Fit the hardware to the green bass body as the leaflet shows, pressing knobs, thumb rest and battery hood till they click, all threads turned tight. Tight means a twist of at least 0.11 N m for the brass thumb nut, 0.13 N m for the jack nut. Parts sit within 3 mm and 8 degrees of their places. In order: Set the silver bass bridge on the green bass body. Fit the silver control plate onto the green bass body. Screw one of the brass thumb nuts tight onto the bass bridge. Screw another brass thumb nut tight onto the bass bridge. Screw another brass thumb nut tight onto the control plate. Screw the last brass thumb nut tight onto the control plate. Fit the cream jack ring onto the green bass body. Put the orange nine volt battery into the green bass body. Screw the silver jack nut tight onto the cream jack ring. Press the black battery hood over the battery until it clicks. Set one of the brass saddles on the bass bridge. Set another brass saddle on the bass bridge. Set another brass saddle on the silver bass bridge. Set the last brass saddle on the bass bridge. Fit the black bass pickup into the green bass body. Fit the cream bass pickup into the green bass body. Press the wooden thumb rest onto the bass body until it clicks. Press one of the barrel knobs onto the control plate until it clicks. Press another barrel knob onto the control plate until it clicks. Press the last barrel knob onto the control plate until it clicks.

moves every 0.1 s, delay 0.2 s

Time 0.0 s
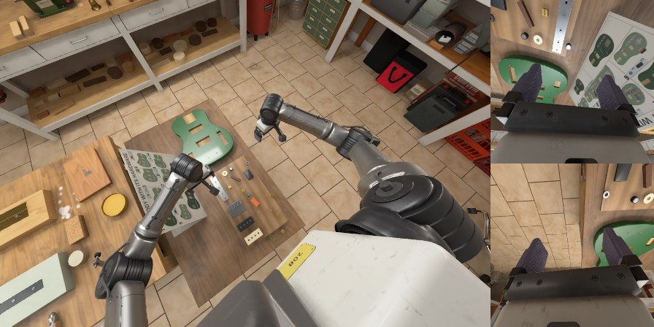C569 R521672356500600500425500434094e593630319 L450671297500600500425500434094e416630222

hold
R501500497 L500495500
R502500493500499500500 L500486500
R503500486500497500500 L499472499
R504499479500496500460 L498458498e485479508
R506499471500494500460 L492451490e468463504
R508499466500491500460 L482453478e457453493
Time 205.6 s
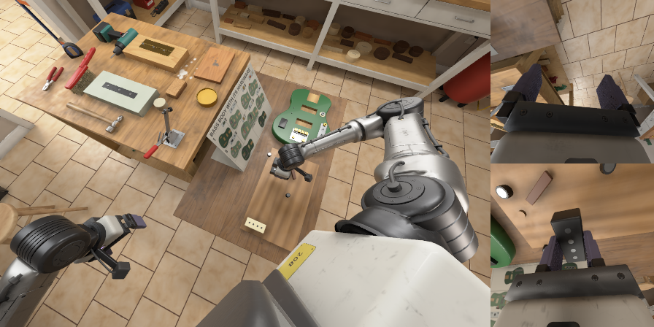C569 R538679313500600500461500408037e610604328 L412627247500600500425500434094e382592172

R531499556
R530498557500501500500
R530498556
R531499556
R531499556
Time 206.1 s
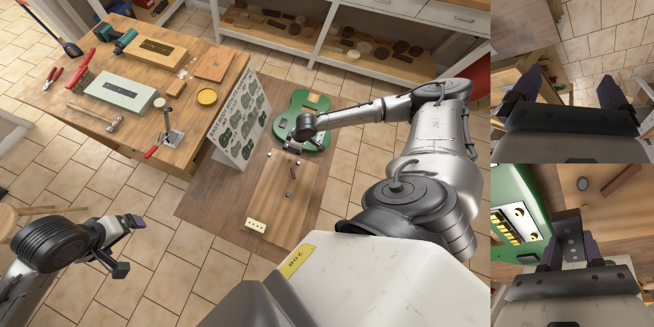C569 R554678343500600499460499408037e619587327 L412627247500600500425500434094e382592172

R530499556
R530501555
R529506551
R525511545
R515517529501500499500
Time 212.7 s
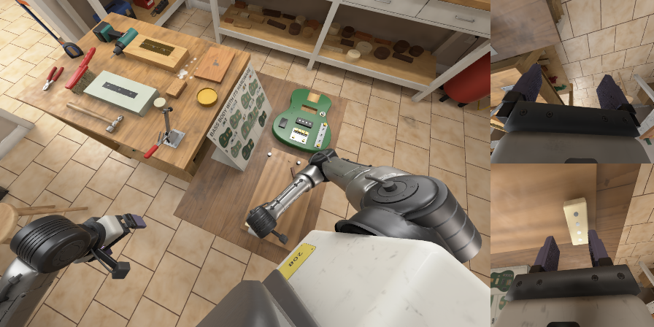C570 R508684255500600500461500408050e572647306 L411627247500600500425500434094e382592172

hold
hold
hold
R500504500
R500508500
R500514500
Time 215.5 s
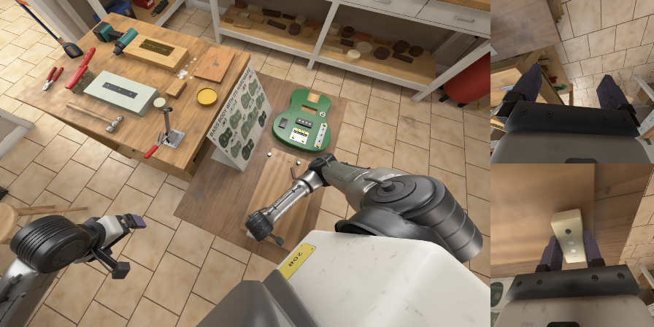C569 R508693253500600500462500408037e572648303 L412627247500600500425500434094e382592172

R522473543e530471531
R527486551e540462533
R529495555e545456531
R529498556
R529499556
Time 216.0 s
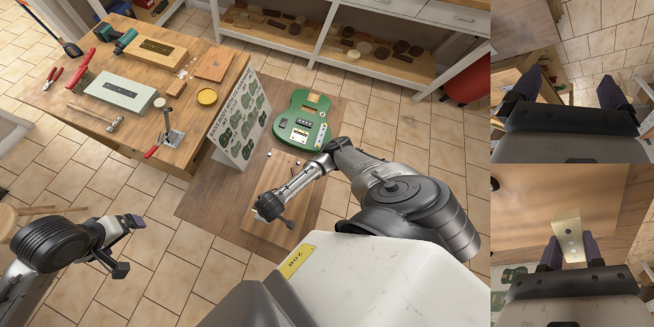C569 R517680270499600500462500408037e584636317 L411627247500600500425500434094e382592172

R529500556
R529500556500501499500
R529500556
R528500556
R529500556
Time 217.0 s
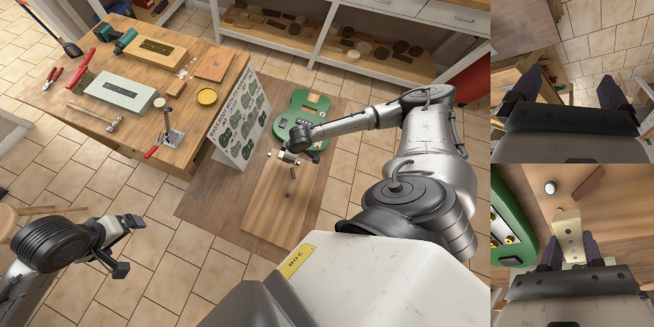C569 R548680331500600499461499408037e618591328 L412627247500600500425500434094e382592172

R529500555
R529499555
R528499556501501500500
R528500556
R529500555
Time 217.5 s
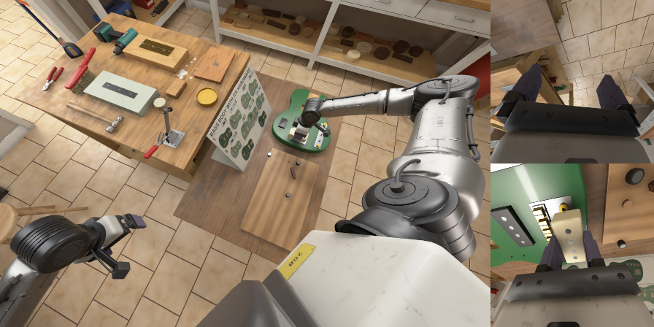C569 R564680362500600499460499408037e620585328 L411627247500600500425500434094e382592172

R529500555e485511509
R528501555
R526504553
R523509547
R516514531500500499500
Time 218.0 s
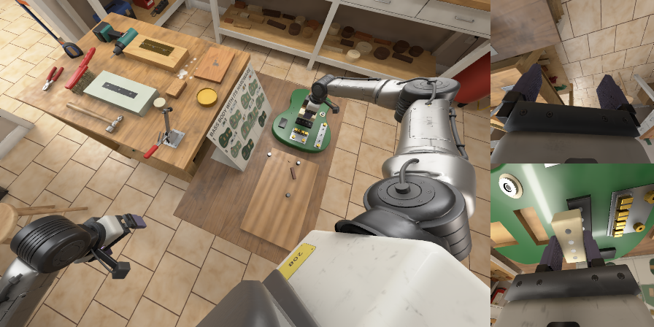C569 R579680392499600500459500409037e613590331 L412627247500600500425500434094e382592172

R508517516
R503513505
hold
hold
hold
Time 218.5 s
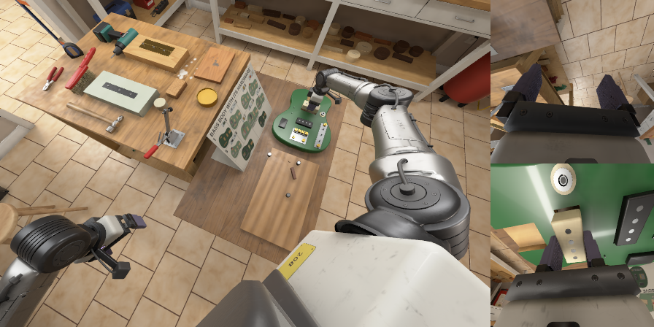C569 R587686407499600500459500409037e599601336 L411627247500600500425500434094e382592172

R499500500
hold
hold
hold
R500501501
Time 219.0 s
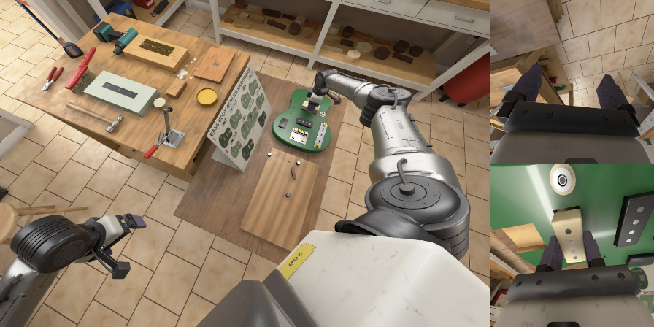C569 R587686407500600500459500409037e599601336 L411627247500600500425500434094e382592172

R500503501
R499504501
R500505500
R500505500
R500504500
R500504500
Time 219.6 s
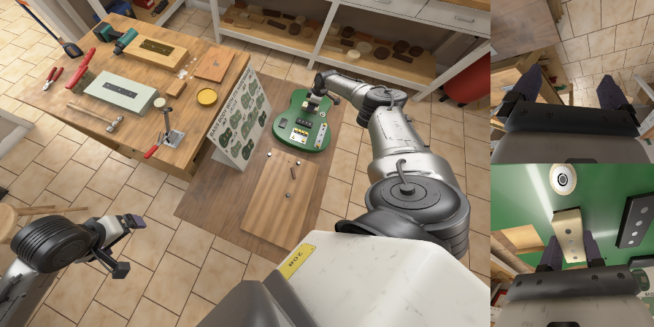C569 R587688407500600500459500409037e597603336 L411627247500600500425500434094e382592172

R500504500
R500505500
R500505501
R500504501
R500504500
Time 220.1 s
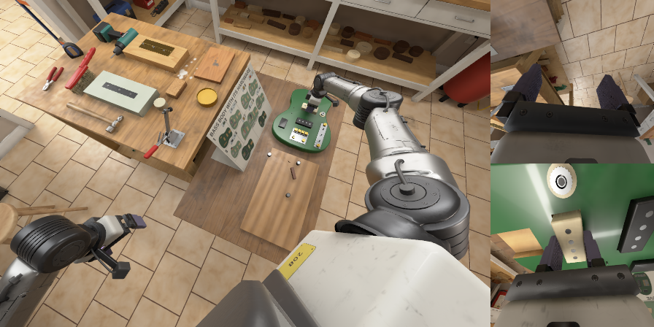C569 R587691407500600500460500409037e595605336 L412627247500600500425500434094e382592172

R500503500
R500502500
hold
hold
R500500500500500500500
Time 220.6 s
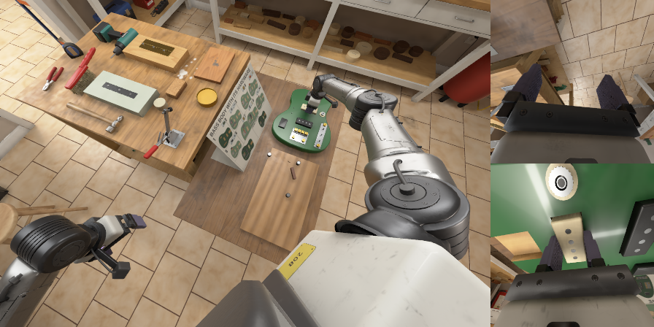C569 R587692407500600500460500409037e593606336 L412627247500600500425500434094e382592172

hold
hold
hold
R500500500500500500510
R500500500500500500508
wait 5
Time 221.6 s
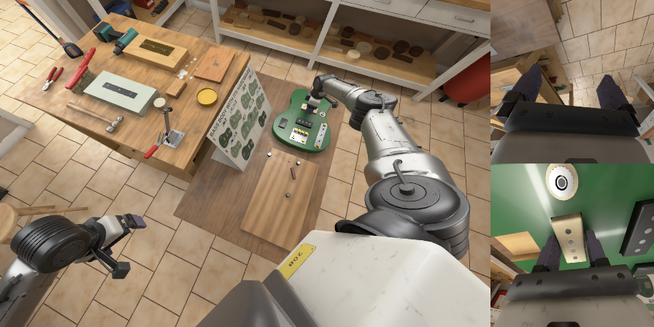C569 R587692407499600500460500409045e593606336 L411627247500600500425500434094e382592172

hold
R499492498
R498484495
R496482483500503499500
R491485470499506500481
R487490457499509500500
R483494450500513500500
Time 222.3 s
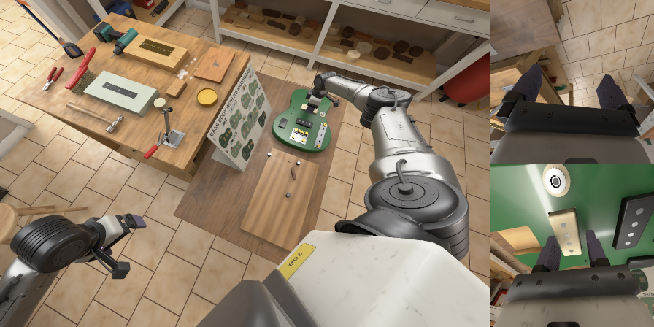C569 R586687404500600501458501409045e602601334 L411627247500600500425500434094e382592172

R482498446500516501500
R482500444499518501500
R482501445499519501500
R482501446500520500500
R482501447500521500500
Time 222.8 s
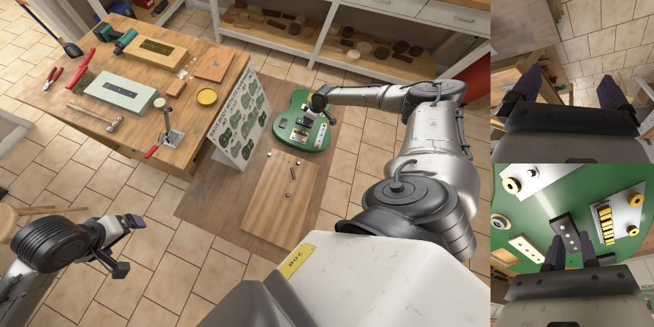C569 R577684377500600500437500422026e618588328 L412627247500600500425500434094e382592172

R482501447499521501500
R483501447499521501500
R482501447500520500500
R482501447500519500500
R482502446499518501500
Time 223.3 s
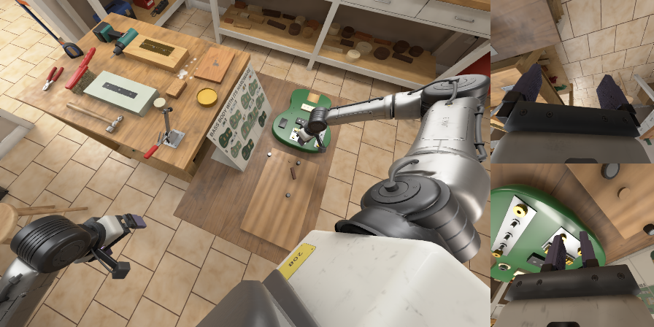C569 R568684349500600500413500452026e623583325 L412627247500600500425500434094e382592172

R483504447499516501500
R484508451500514500500
R487512462500510500500e492521500
R492515477500506500500e493518500
R497512492500503500500
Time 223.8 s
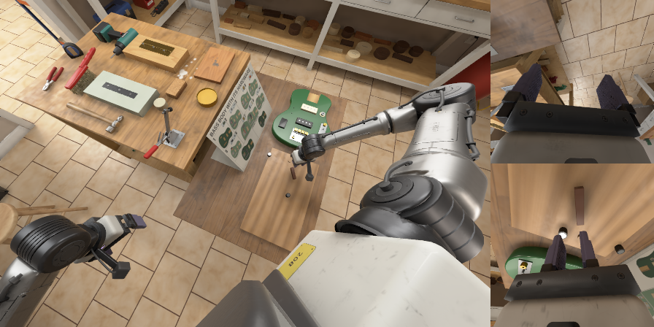C569 R558686320500600500402500480026e623589324 L412627247500600500425500434094e382592172

R500506498
hold
hold
hold
R500504500
R500508500
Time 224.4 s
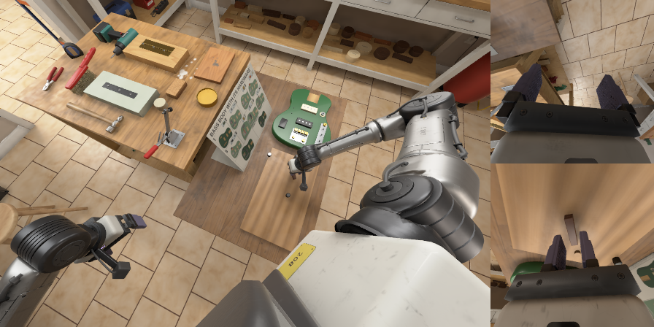C569 R556691314500600500401500486026e621595324 L411627247500600500425500434094e382592172

R500514499
R500518499
R501516500
R500510500
R500505500
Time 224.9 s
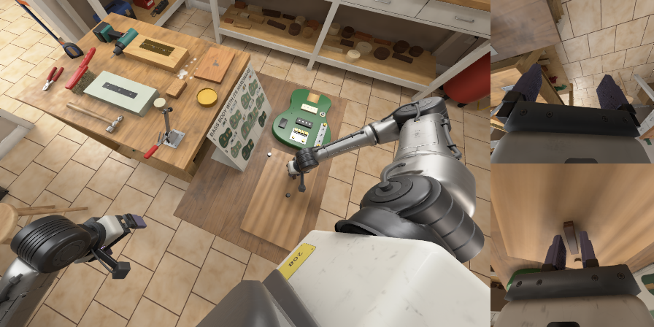C569 R556697314500600500401500486026e619599323 L411627247500600500425500434094e382592172

hold
hold
R500500500500500500474
hold
hold
hold
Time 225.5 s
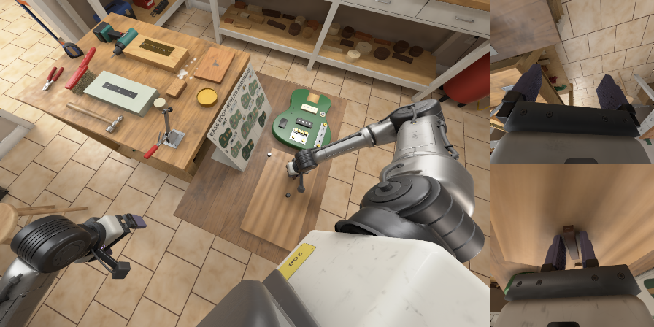C569 R557699314500600500401500486026e619601323 L411627247500600500425500434094e382592172

hold
hold
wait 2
R500490501
R500479503
R502469516500502500500
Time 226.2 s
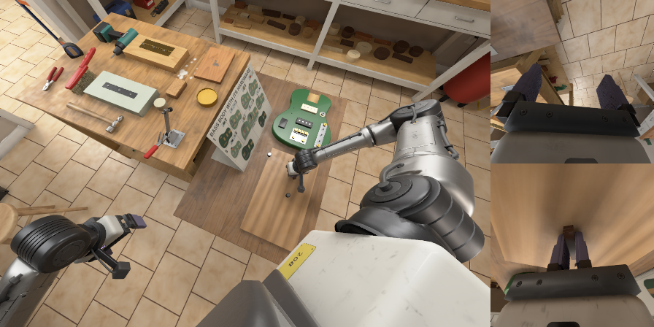C569 R557699314500600500401500486013e619601323 L411627247500600500425500434094e382592172

R503465532500504500500
R504472548499506500500
R504483557499508500500
R504491562500511500500
R504496563501512500500
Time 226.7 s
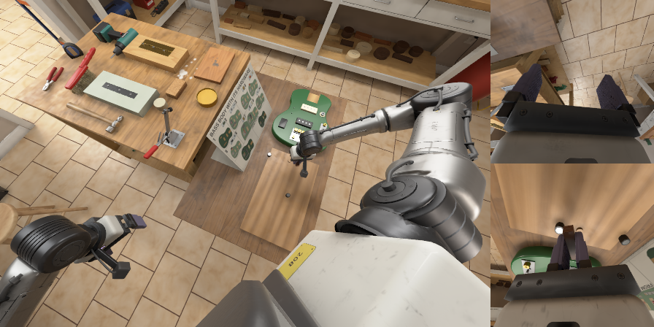C569 R558684330500600500400500493013e622588325 L412627247500600500425500434094e382592172

R505498562501512500500
R505497562500513500500
R505497562500513499500
R504497562501513499500
R504498562501512500500
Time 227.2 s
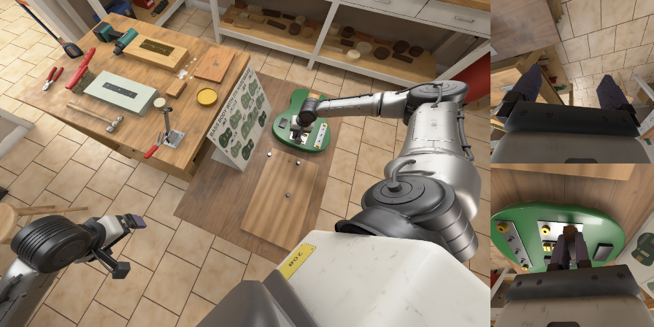C569 R560682364499600499401499516013e618589328 L412627247500600500425500434094e382592172

R505499562501511500500
R505502561501510499500e464519515
R504505556501508499500
R502510538501505500500
R501514519500503499500
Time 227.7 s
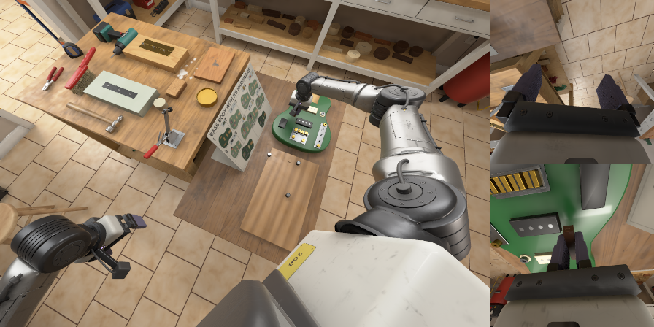C569 R563681397499600500407500537013e604599334 L412627247500600500425500434094e382592172

R501511507
hold
hold
hold
R501501499
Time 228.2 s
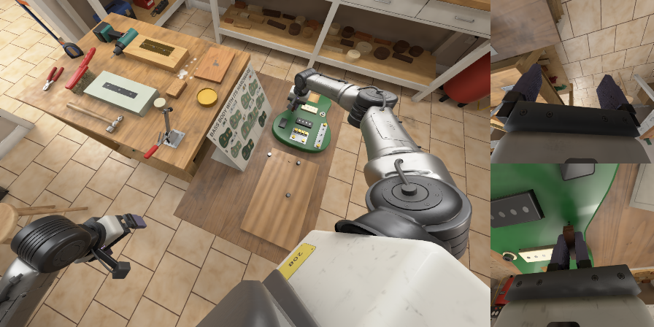C569 R563685405500600500408500540013e592605337 L411627247500600500425500434094e382592172

hold
R500500500
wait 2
R500501500
R501504500
R501505500
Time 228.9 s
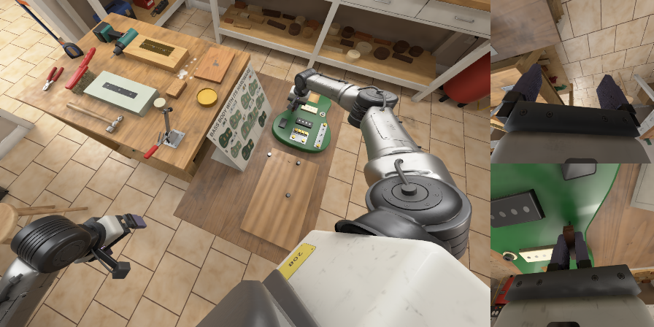C569 R563686405500600500408500540013e592605337 L411627247500600500425500434094e382592172

R500505500
R500505500
R500505500
R500505500
R499505500
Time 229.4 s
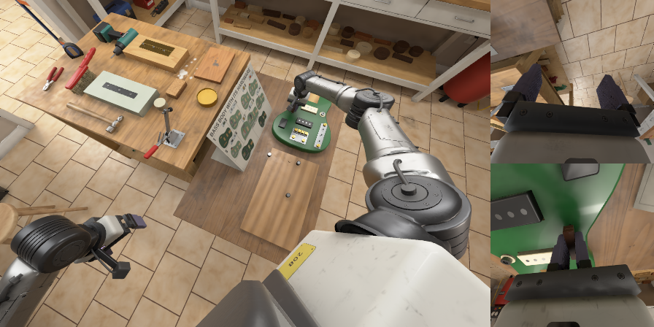C569 R564688405500600500408500540013e591606337 L411627247500600500425500434094e382592172

R499506500
R500506500
R501505500
R500505500
R500504500
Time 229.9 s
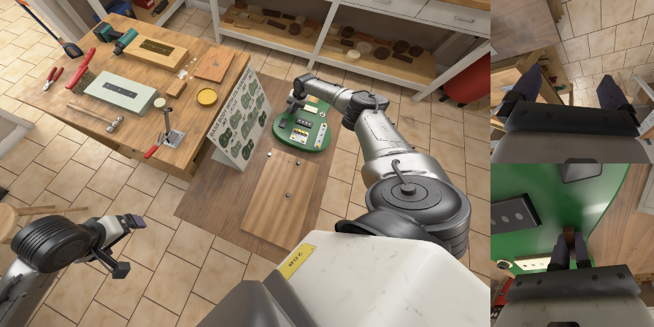C569 R563691405500600500408500540013e589608337 L411627247500600500425500434094e382592172

hold
R500500500
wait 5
R500503500
R500506500
R500509500
R500511500
R500511500501500500500
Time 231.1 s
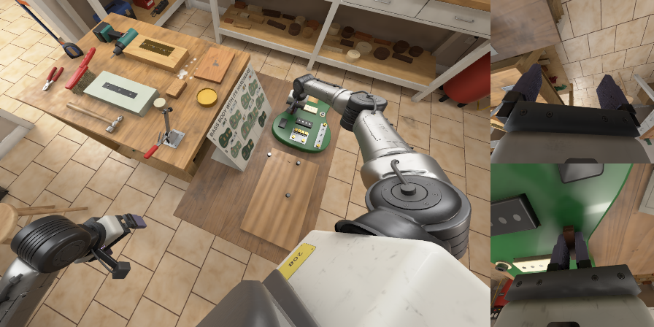C569 R563692405500600500408500540013e588609337 L412627247500600500425500434094e382592172

hold
R501508500
R500505500
hold
R500504500
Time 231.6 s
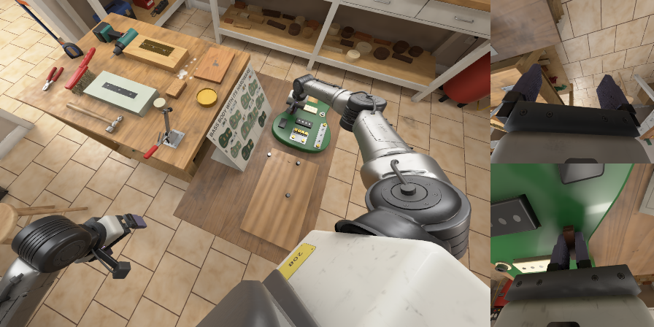C569 R563692405500600500408500540013e588609337 L412628247500600500425500434094e382592172

hold
hold
R500503500
R500501500
R500500500
R500498500
hold
hold
R500500500
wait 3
R500500500500500500510
R500500500500500500508
hold
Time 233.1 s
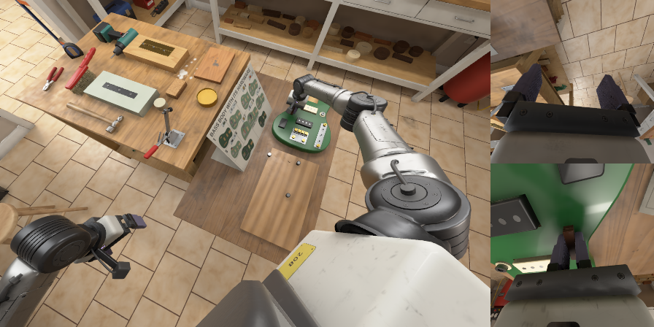C569 R563692405500600500408500540013e588609337 L411627247500600500425500434094e382592172

hold
hold
hold
hold
hold
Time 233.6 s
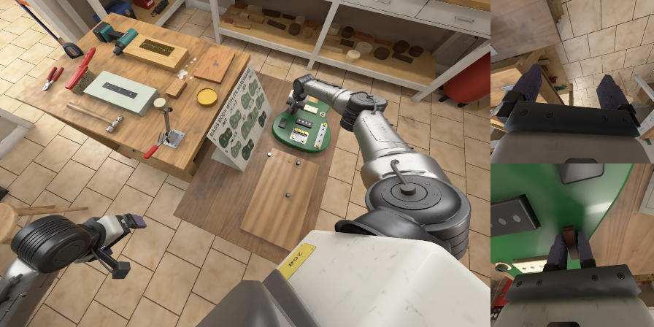C569 R563692405500600500408500540021e588609337 L412627247500600500425500434094e382592172

R500491499
R500482495
R502479480
R502482461500500500510
R501490446
R500496440
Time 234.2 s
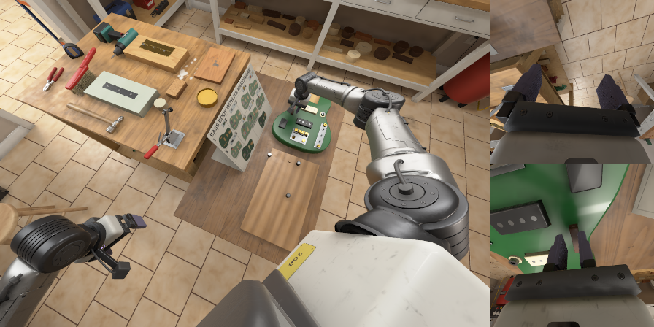C569 R564685399500600500408500540021e597604335 L411627247500600500425500434094e382592172

R500500438
R500501438500499501500
R500502437
R501502437
R500502438
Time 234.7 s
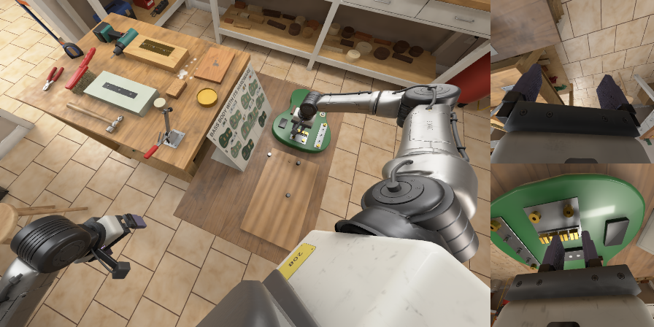C569 R564683367500600501408499539031e617591328 L412627247500600500425500434094e382592172

R500503439
R500506442499499500500
R500510449
R500513466
R500514482
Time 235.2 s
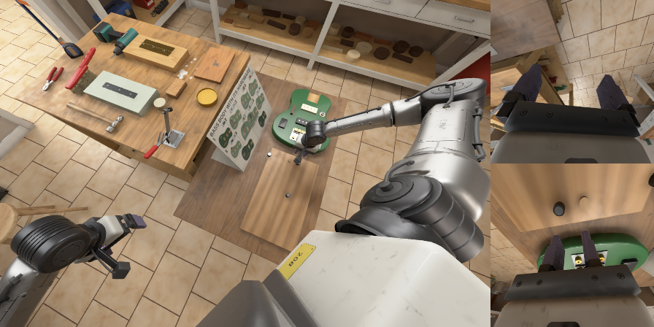C569 R564686335500600500408500539031e624584324 L412627247500600500425500434094e382592172

R500509494
hold
R500500500
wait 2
R500504500
R501509500
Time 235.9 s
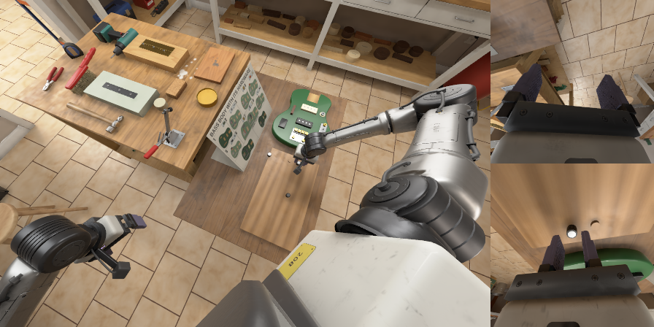C569 R564690327500600500408500539031e624588323 L412627247500600500425500434094e382592172

R501515500
R500518500
R500515500e495510501
R500510500
R500505500
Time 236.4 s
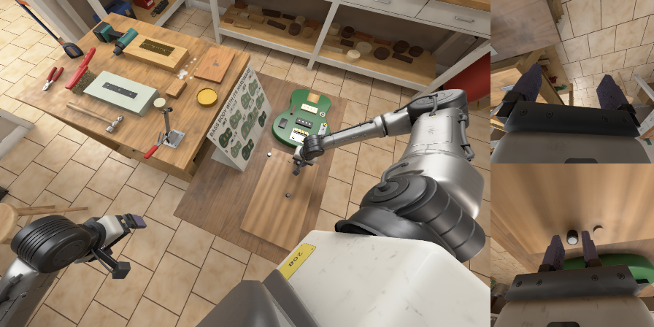C569 R564696327500600500408500539031e623593323 L412627247500600500425500434094e382592172

hold
R500500500
R500500501500500500469
hold
hold
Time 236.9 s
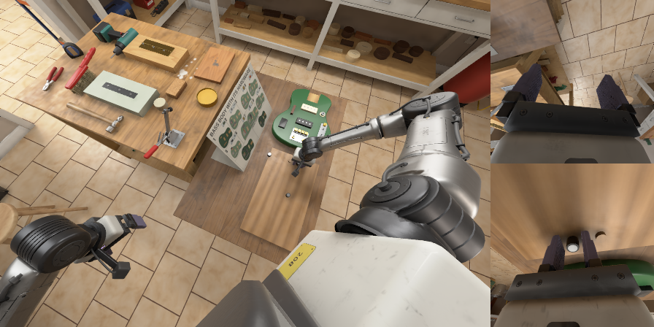C569 R564699327500600500408500539031e622594323 L412627247500600500425500434094e382592172

hold
hold
hold
hold
hold
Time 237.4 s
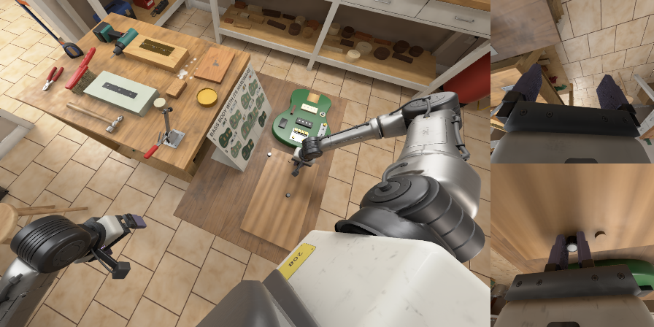C569 R564699327500600500408500539018e622594323 L411627247500600500425500434094e382592172

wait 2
R500491500
R502482502
R509472511
R517467521
R526471533
R532480541
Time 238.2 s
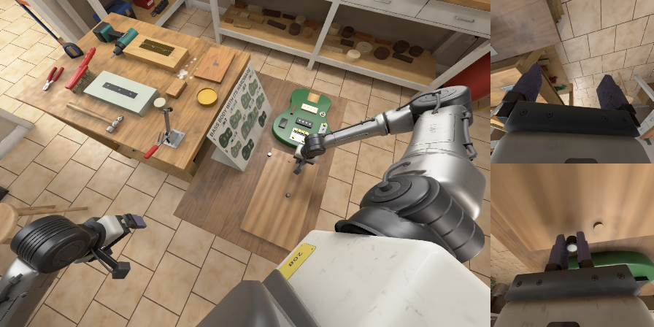C569 R566692329500600500408500539018e624588323 L411627247500600500425500434094e382592172

R536488546500501500500
R537493546
R537495547
R536497546
R535501544501501499500
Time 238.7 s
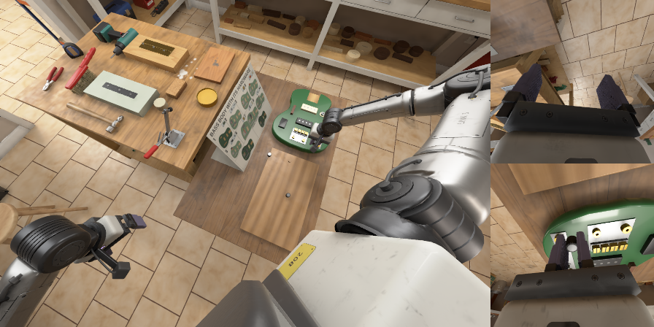C569 R583681351500600500408500540018e627573323 L411627247500600500425500434094e382592172

R531505539
R520509525500500500500
R510512513
R503509504
R501504501
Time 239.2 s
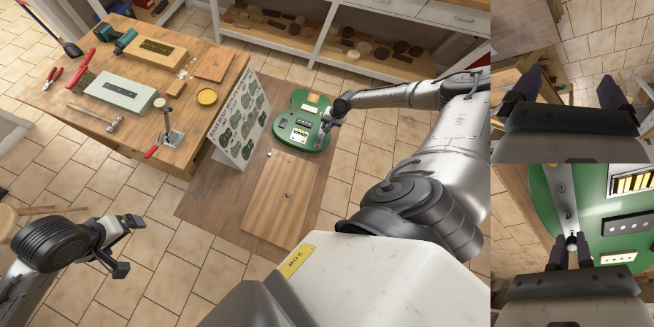C569 R600683372500600500409500541018e626576323 L412627247500600500425500434094e382592172

hold
hold
hold
hold
hold
hold
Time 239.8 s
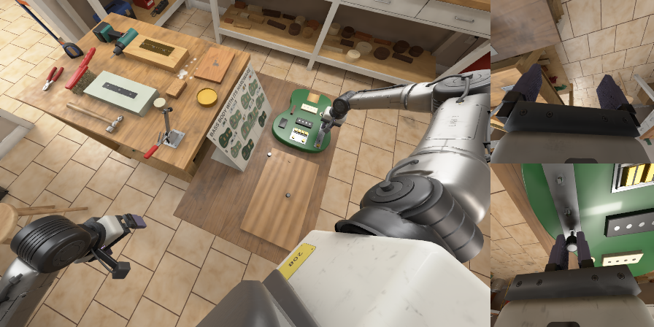C569 R601685373500600500408500540018e625578324 L411627247500600500425500434094e382592172

R499502499
R499504499
R500505499
R500505500
R500505500
R500504500
